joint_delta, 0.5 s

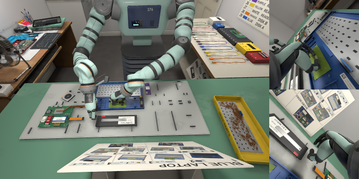R joints 44 34 -19 88 57 -91 51, 614 -240 80, 0 0 -100, 100 6 0, 10, tips 14 24 90, 14 56 92, 5 37 62. L joints 79 7 -78 50 111 -48 -24, 506 -160 11, 0 -4 -100, -10 99 -4, 7, tips 15 -25 91, 16 -51 92, 5 -38 54. Torso joints 241. Base. Camera 928 -59 581, -68 -1 -73, 1 100 -1

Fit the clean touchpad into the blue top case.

R501500500498500501499499t500500500i500500501m500500499 L498489505479504496487493t501496499i501505498m500500500 B500500500
